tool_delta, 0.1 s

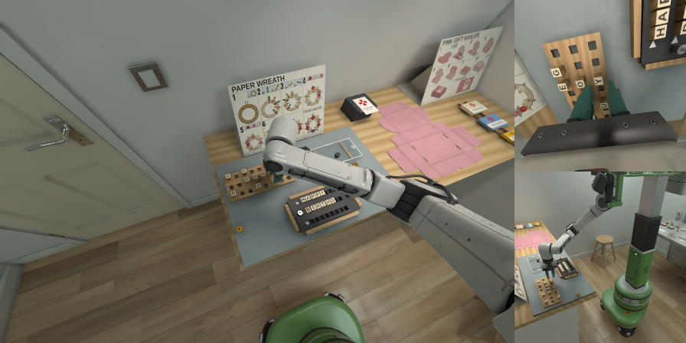R 68 571 300, 1 100 0, 34 -1 -94, 28. Base. Head -20 61. Camera 670, 0 87 49, 100 0 0

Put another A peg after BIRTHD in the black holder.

R460464499501500500500 B500500500 E501500
